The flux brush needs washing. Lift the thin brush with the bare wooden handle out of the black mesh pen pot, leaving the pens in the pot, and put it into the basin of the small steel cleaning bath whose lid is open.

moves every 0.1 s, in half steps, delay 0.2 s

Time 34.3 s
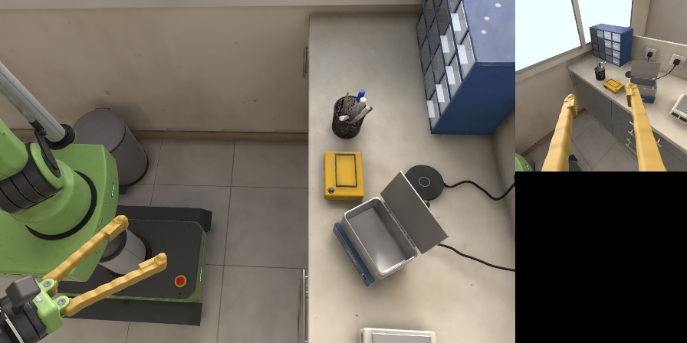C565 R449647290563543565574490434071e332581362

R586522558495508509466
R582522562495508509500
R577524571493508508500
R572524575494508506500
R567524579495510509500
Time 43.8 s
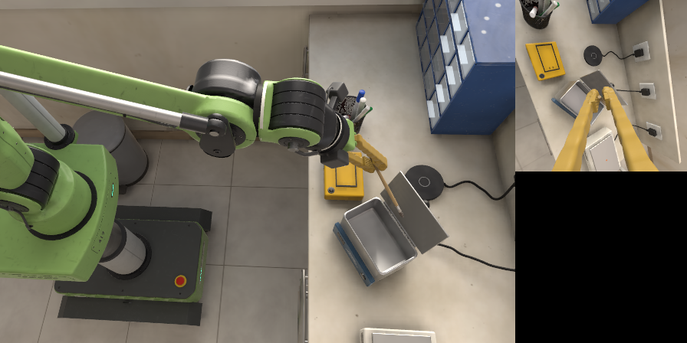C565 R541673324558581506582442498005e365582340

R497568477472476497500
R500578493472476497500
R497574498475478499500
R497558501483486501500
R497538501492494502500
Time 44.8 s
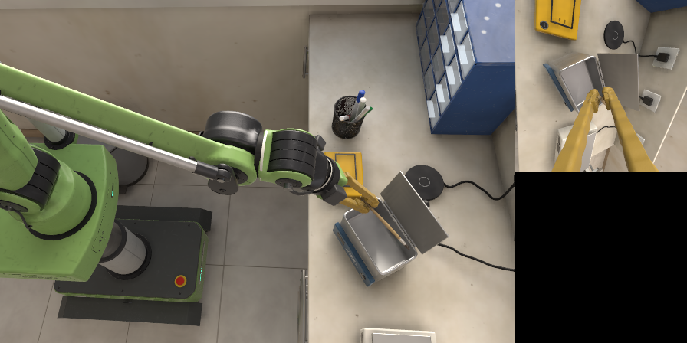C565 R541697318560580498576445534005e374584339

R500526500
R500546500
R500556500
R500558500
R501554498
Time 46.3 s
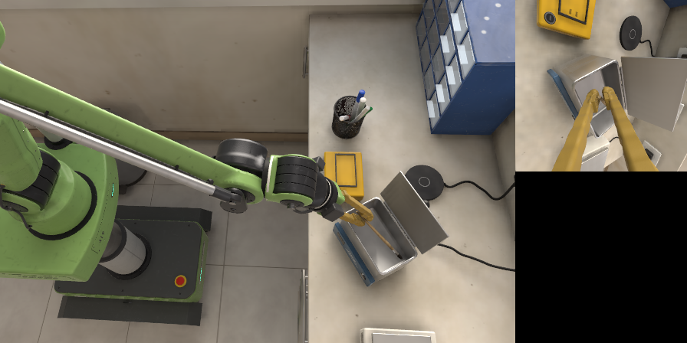C565 R543718317560580498576445534005e387588337

hold
hold
hold
hold
R498494499
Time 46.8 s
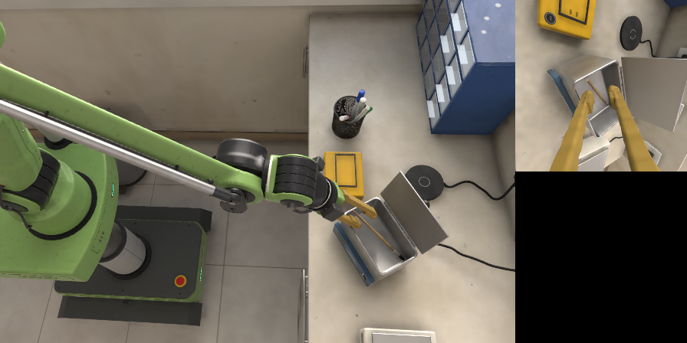C565 R543718317559580498576445534024e387588337

R496488500
R490480501
R481464500
R475446499
R468432499
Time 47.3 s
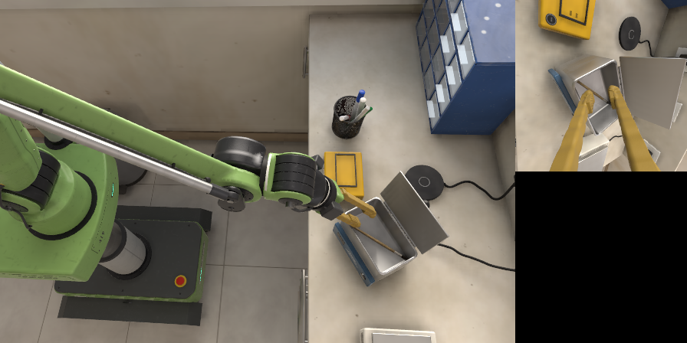C565 R541716317559580498576445534024e386587337

R465426500
R465424500
R467428501
R476446502
R484464500
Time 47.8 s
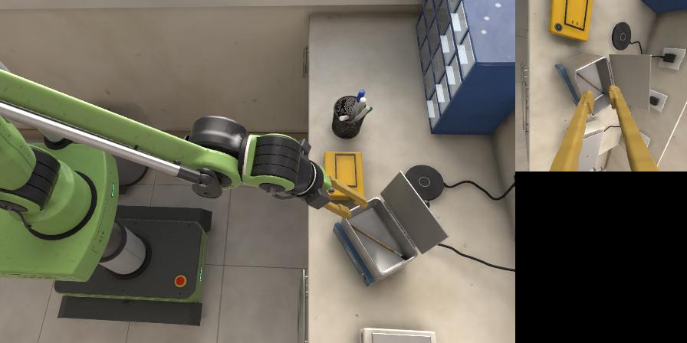C565 R533698317559581498576445534024e370583339

R492482498
R496492500
hold
hold
hold
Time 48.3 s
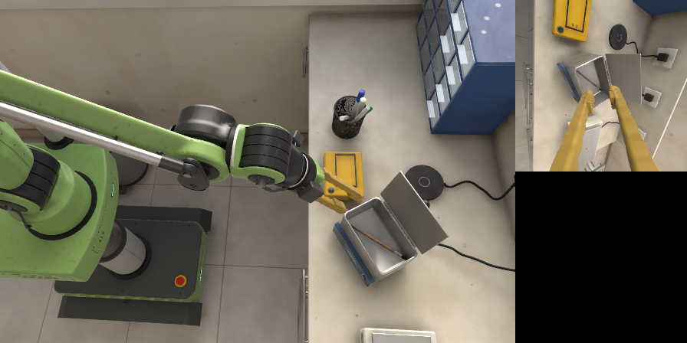C565 R531692317559580498576445534024e362581340

hold
hold
hold
hold
hold
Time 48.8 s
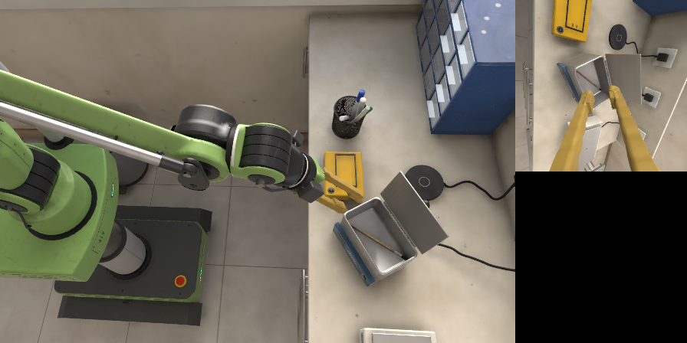C565 R531692317559580498576445534024e362581340

hold
hold
hold
hold
hold
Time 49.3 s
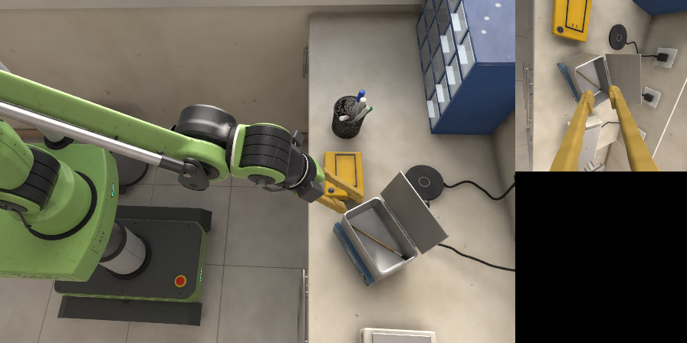C565 R531692317559580498576445534024e362581340

done
